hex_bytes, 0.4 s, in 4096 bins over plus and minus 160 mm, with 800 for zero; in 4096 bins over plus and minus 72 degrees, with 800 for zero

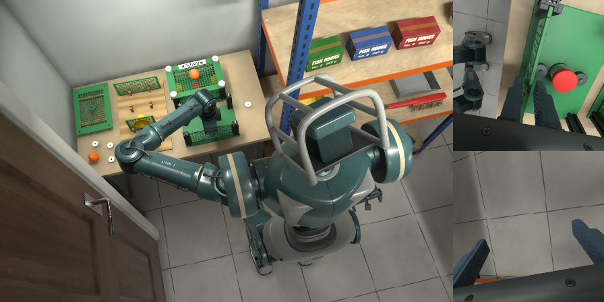R 545 1770 470, 31 92 -23, -93 24 -28, 110. L -130 1314 646, -1 100 0, -20 0 98, 16. Base. Camera 2205, -5 92 39, 100 5 0

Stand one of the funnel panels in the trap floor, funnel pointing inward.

8008008008008008000009EB824658800800800C8F800800800
